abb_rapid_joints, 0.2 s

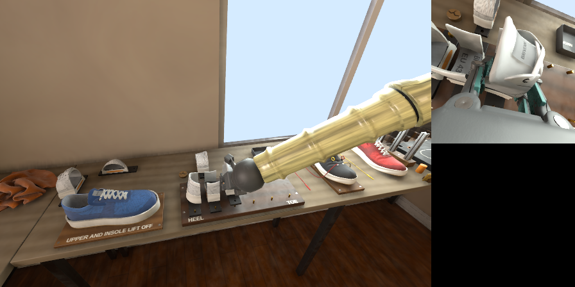R joints 129 26 49 134 -127 -52 -74, 637 6 66, 62 19 -76, 30 -95 1, 49. Torso joints 516. Camera 139 9 564, 83 9 -55, 11 -99 0
MoveAbsJ [129.0,25.9,49.0,133.8,-127.3,-52.2,-74.4], vmax, fine, tool0;
g_MoveTo 49.4;
Set_torso [515.7];

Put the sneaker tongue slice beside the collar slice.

MoveAbsJ [128.6,25.8,48.9,133.8,-128.0,-52.4,-74.0], vmax, fine, tool0;
g_MoveTo 39.6;
